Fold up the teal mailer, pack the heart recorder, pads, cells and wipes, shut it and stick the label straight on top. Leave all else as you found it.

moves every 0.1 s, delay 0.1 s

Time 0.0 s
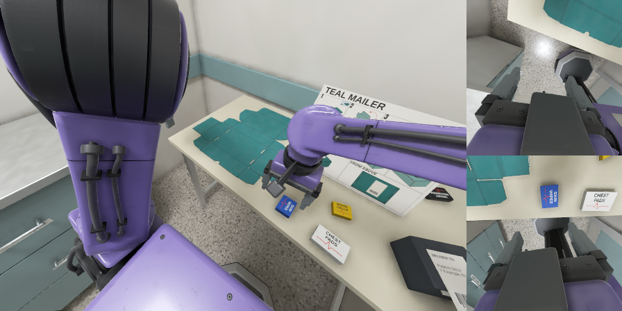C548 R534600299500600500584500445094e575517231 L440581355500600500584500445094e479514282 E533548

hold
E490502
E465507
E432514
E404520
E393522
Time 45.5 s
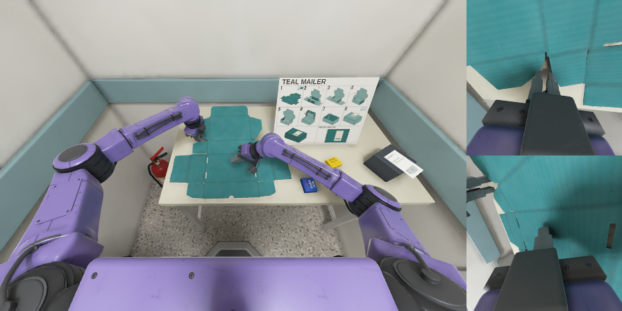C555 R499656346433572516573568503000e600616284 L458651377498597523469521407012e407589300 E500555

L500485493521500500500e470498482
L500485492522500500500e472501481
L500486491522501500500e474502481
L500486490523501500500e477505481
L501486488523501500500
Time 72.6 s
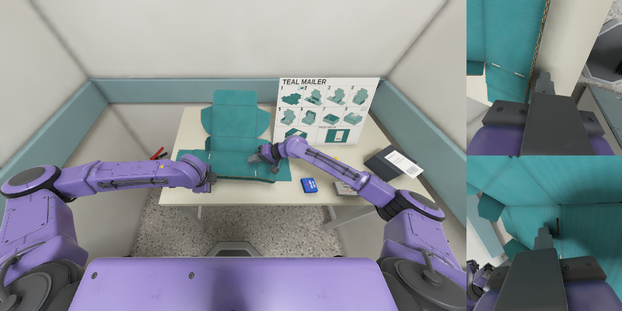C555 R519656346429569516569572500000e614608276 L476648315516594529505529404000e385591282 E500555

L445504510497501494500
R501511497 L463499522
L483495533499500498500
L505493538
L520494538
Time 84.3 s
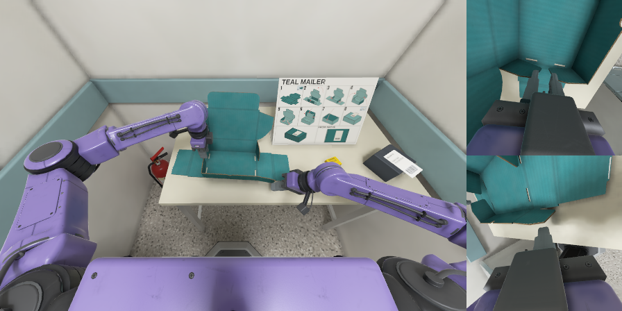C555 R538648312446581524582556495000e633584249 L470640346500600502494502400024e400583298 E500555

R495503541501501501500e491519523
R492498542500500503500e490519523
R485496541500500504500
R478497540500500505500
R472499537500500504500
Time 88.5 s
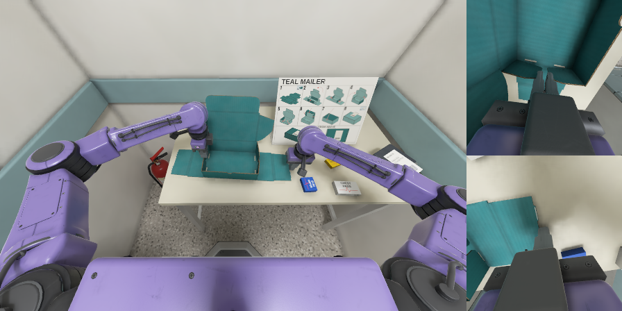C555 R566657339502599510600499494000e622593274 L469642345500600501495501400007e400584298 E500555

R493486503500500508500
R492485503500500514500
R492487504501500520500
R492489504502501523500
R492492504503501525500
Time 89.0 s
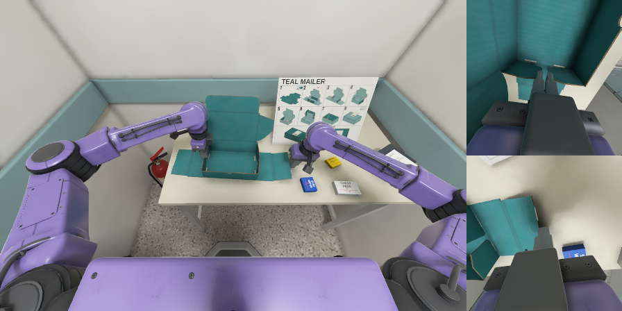C555 R565651339487598511599514494000e625591270 L469642345500600501494501400007e400584298 E500555

R492494504504501525500
R492496504504501525500
R491497504504501525500e509499476
R491498503504502525500
R489498503504502525500
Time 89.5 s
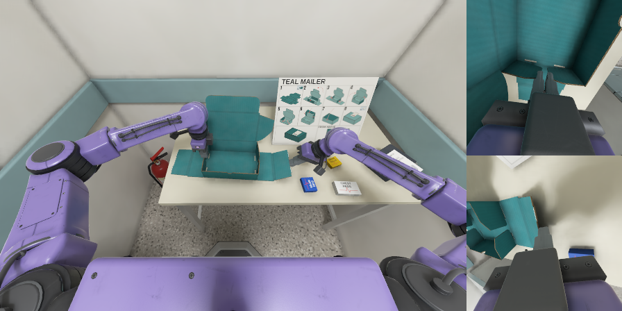C555 R563649339454587517588547495000e629589260 L470642345500600501494501400008e400584298 E500555

R488499504504502525500
R488496505504502525500
R489494504504503524500 L499516501
R488490504503503520500
R487488504502503514500
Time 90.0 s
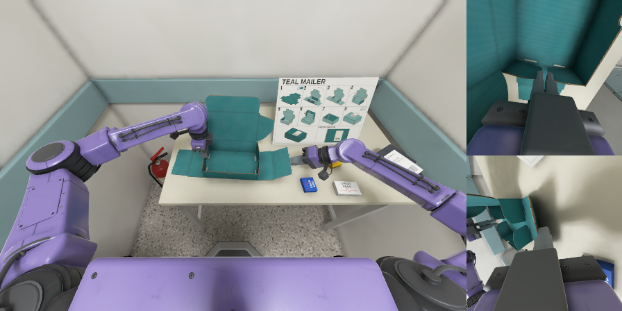C555 R558647339428565523566575496000e631589254 L470642345500600501494501400008e400584298 E500555

R486487504501502508500
R485489504
R483495504501501501500
R482502504501501499500
R483508504501501496500
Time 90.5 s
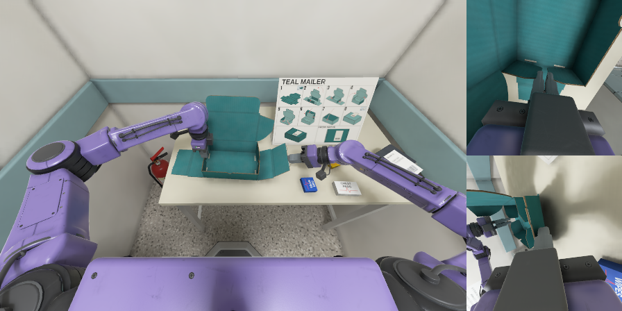C555 R553642339423558527559581496000e632588253 L470642345500600501494501400008e401584298 E500555

R484509504500501495518 L498516501
R486506504500501493500
R488500504500501492540
R486492506501502494500
R485487508501502496500e497504507
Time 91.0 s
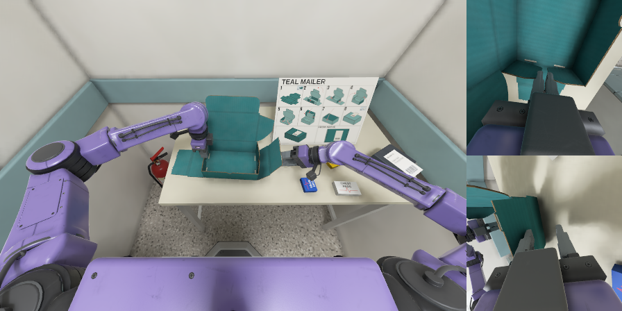C555 R547643340428564528565576496055e631590256 L470642345500600501494501400008e400584298 E500555

R488488508e498504505
hold
hold
R499501504
hold
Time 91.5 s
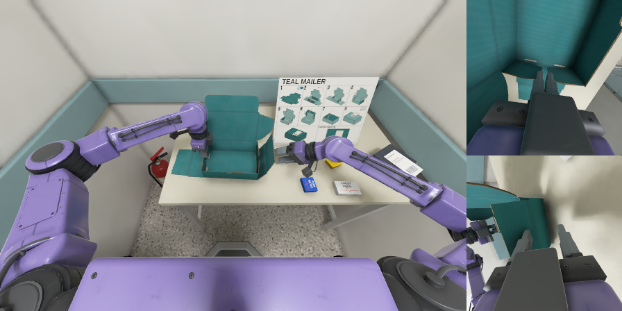C555 R544639341430565530567574496054e630590258 L470642345500600501494501400008e400583298 E500555

hold
R486501505500501500500
R473499506501502500500
R461499507502502500500
R458499507502503499500
R459501508502503495500 L498518501
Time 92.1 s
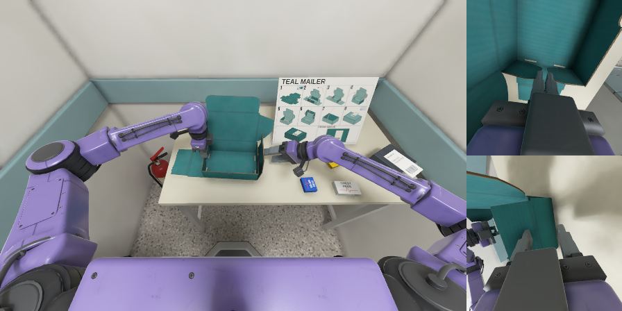C555 R535638342431564533567574496054e628592262 L470642345500600501494501400008e400583298 E500555

R463503508502503491500e482513529 L498519501499500500504
R472505508502503485500 L499521501499500500504
R481508508502503480500 L499522501
R489511508502503477500
R495512509502503475496
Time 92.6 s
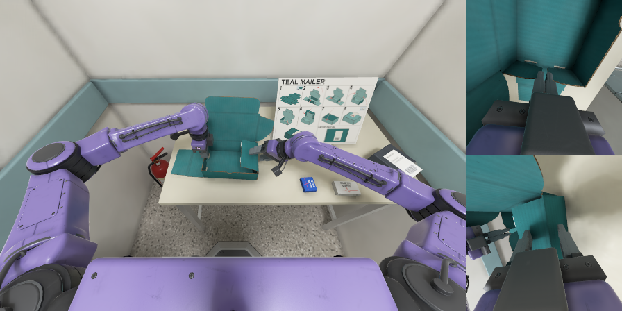C555 R524639344444574538579562495054e622596273 L470643346500600502494502400005e400584298 E500555

R498513509503503475500
R500514509503503474493
R502517510505503475500e476503526
R503520511506503475494e477505523
R505522511507502476500e476508520
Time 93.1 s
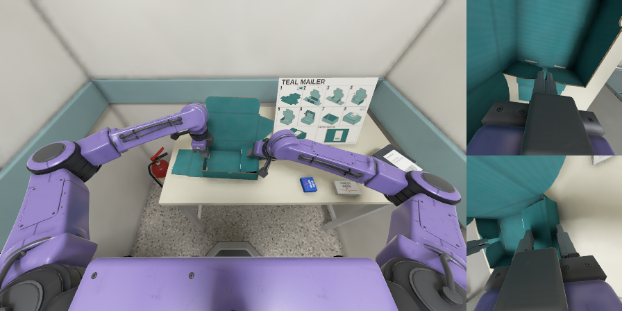C555 R523643346474586544595532494043e613595285 L470642346500600502494502400004e401584299 E500555

R506523511508502477492
R507522510507501479500
R507521509506501482494
R508516507504501488500
R508512505
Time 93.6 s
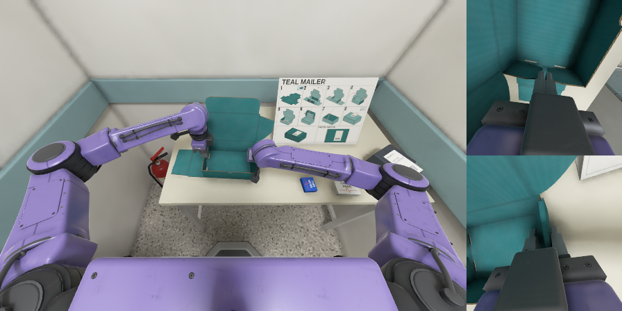C555 R525651348500585553600504494029e605598292 L470643346500600502494502400004e401584298 E500555

R509507503500500496500
R511505503
R513504503499500496500
R515504503499501496500
R514503503499501495500
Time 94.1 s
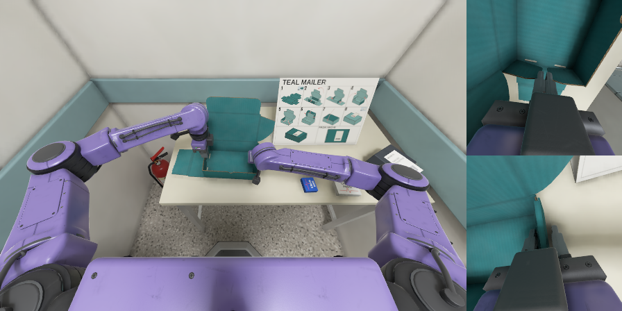C555 R528652349504584555600499494030e605598292 L470643346500600502494502400005e401584298 E500555

R511501503
R504500502499500496500
R499500502499500497487
R495502502
R493503503499500499475
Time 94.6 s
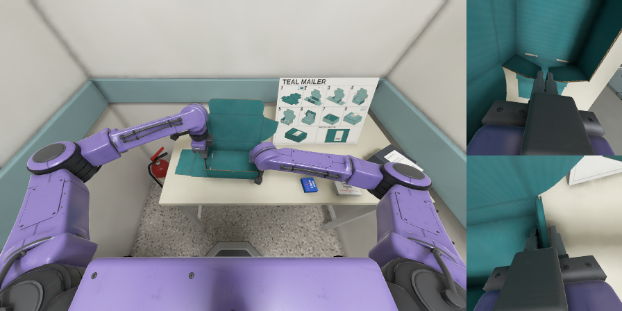C555 R531651348508583554600494493021e605597291 L469644346499600502494502400007e401584298 E500555

R491505503
R489506503 L501515499
L500515499497501499500
R490505502e490506505 L499515499
R491505502
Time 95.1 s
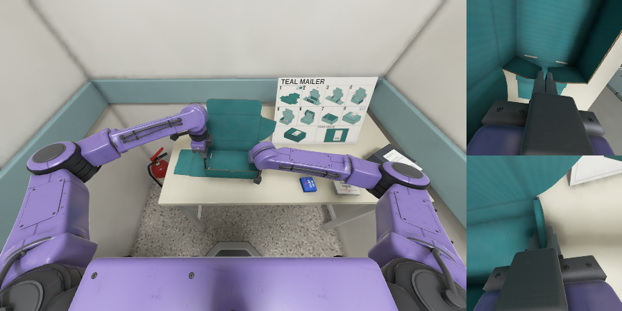C555 R529651349506583555600496494013e604597292 L469644346499600502495502400005e400584298 E500555

hold
R493505502 L501515499
hold
hold
hold
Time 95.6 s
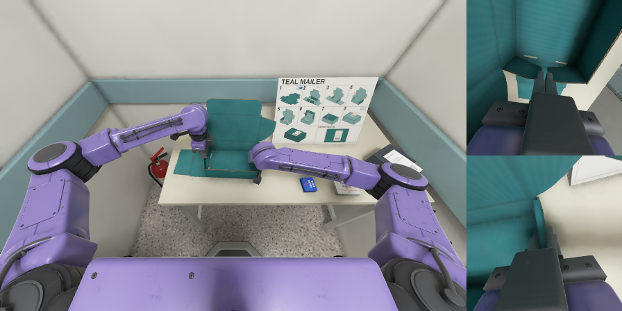C555 R529651349506584555600496494013e604598292 L469644346499600502495502400005e400584298 E500555

hold
hold
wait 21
R499507505499500497507
R503510508
R505513509
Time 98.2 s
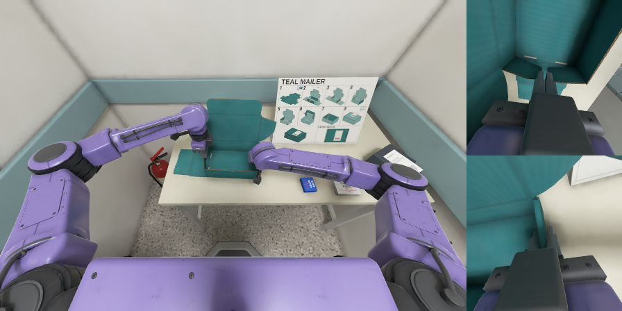C555 R529652349507583555600495494014e604598292 L469644346499600502494502400005e400584298 E500555

R504515508
R504517506
R504518505
R504518505 L503516499
R505519504
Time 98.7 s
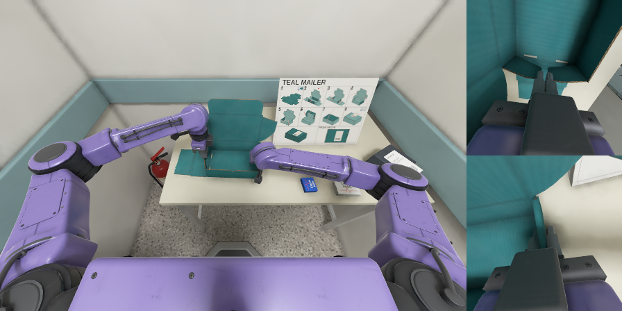C555 R531654350507584554600495495015e605598292 L469644346499600502494502400006e401584299 E500555

hold
hold
hold
hold
R505516505
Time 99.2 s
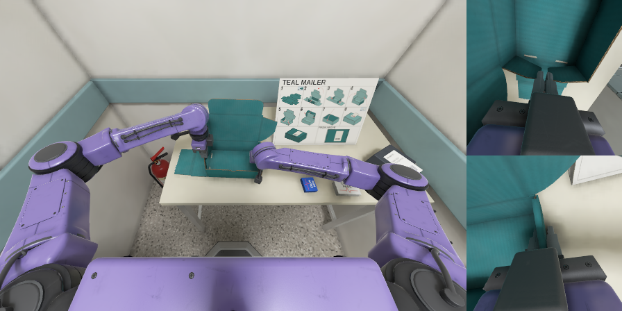C555 R531654350507584554600495495015e605598292 L470644347499600502494502400006e402584299 E500555

hold
R505516505 L503516499
hold
hold
R504516505500500498500 L502516499
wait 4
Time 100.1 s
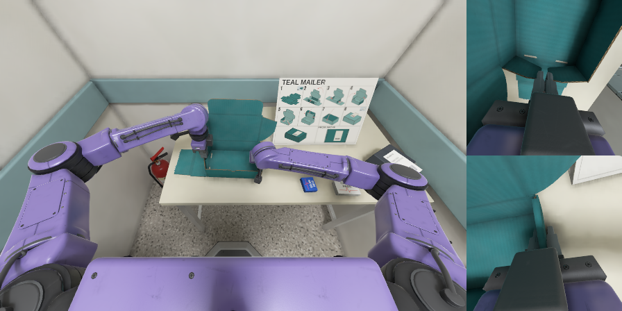C555 R531654350507584553600495495015e605598292 L469644347499600502494502400006e401584299 E500555

hold
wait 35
R503514506501500502500 L503509499
R501511506501499505500 L504504500
L507502500
L512502500
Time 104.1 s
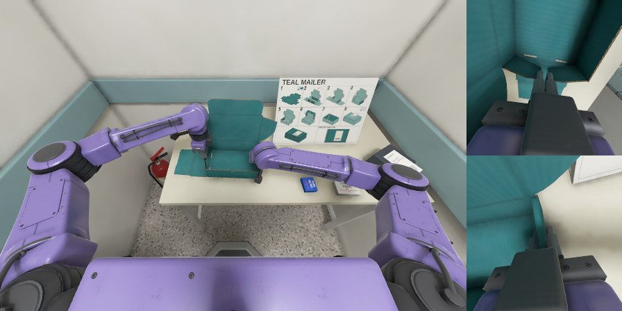C555 R530654350505585553600497495014e606598292 L469643346499600502494502400007e402584298 E500555

L516503500
L519503500e511503506
L517501501e510504505
L513497501499500499500
L502484501499497499500
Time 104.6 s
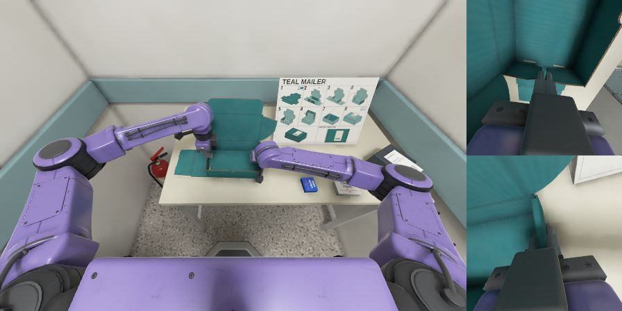C555 R530654350503585553600500496014e606598291 L474643345499600501495501400003e404583300 E500555

L490472500499492499507
L476472501498483499500
L468482502499474498500e475487485
L464494503499469498500e473494482
L463499503500466498500e473497481
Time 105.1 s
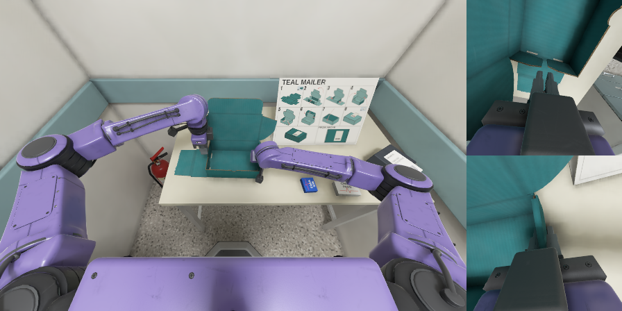C555 R530654350502585553600500496014e606598290 L469634345501600501511501401009e400578297 E500555

L462501503500465498500e474497480
L463502503500465498491
L464506504500465498500
L466511504501466498500
L467517503501465498500
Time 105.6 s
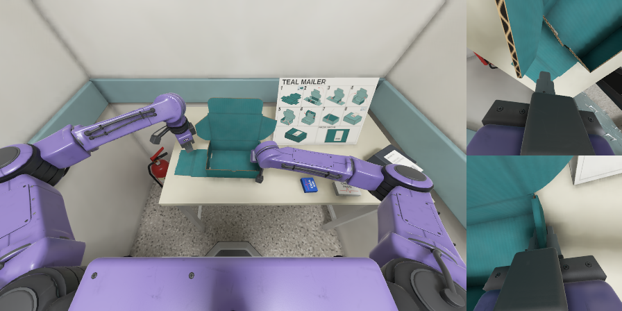C555 R530654350502585553600500496014e606598290 L454634345503600503557501418000e389577289 E500555

Re500503499 L469522503502465499500e483507482
Re501507497 L470527503502465499500
L472531503502466499500
L472532503502466499500
L473532503502466499500
